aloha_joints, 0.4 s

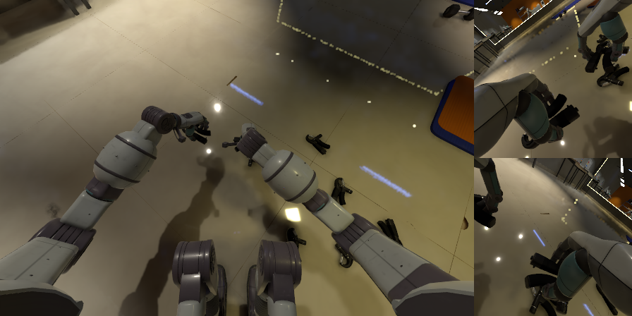R joints 57 23 -45 110 -8 -78 57, 688 -45 198, 1 0 -100, 99 -13 1, 53, tips 22 19 153, 30 92 154, 5 92 154. L joints 56 36 -26 105 41 -59 -8, 730 192 219, -1 -1 -100, -80 60 0, 53, tips 21 -19 153, 30 -95 154, 6 -90 154. Torso joints 14. Base. Head 0 69. Camera 322 0 917, 36 0 -93, 0 -100 0
[0.969, 0.627, -0.445, 1.839, 0.724, -1.024, -0.145, 0.45, 0.021, -0.019, 0.153, 0.030, -0.095, 0.154, 0.006, -0.090, 0.154, 0.992, 0.399, -0.777, 1.924, -0.136, -1.368, 0.993, 0.44, 0.022, 0.019, 0.153, 0.030, 0.092, 0.154, 0.005, 0.092, 0.154, 0.014, 0.000, 0.000, 0.000, 0.001, 1.199]

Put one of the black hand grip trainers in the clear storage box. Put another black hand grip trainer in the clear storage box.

[0.985, 0.627, -0.439, 1.836, 0.721, -1.038, -0.136, 0.32, 0.022, -0.045, 0.149, 0.030, -0.078, 0.152, 0.006, -0.079, 0.152, 0.955, 0.391, -0.814, 2.037, -0.179, -1.460, 0.989, 0.32, 0.022, 0.045, 0.148, 0.030, 0.076, 0.151, 0.006, 0.083, 0.152, 0.015, 0.000, 0.000, 0.000, 0.004, 1.198]
